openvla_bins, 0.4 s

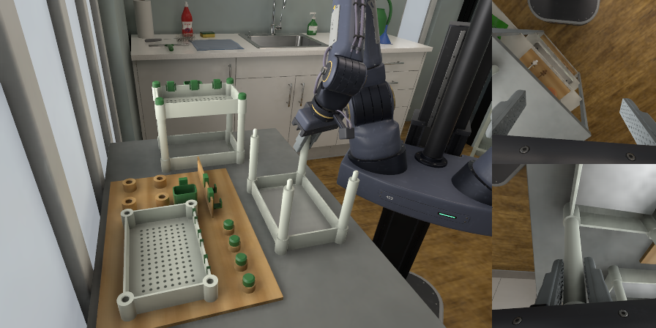R 147 -48 838, -24 58 78, -87 23 -44, 23. L 456 -39 511, -4 85 52, 88 28 -39, 110. Base. Camera 506, 4 -85 -52

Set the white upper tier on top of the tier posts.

128 128 128 128 128 128 104 128 128 128 128 128 128 255 128 128 128
